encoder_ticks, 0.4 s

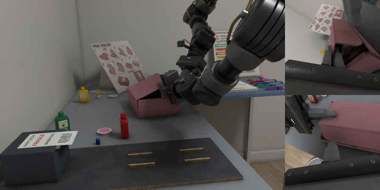R joints 41 42 -107 118 15 -52 57, 390 -117 107, 53 41 -75, 61 -79 0, 0. L joints 35 18 -99 74 25 13 -27, 465 -76 111, 41 -91 -12, -32 -2 -95, 8. Torso joints 923. Base. Camera 499 821 305, 4 -97 -25, -100 -3 -5
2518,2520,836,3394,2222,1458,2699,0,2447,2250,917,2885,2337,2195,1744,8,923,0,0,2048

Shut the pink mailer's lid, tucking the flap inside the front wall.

2510,2515,834,3389,2236,1459,2687,0,2450,2253,909,2880,2331,2192,1735,0,922,0,0,2048
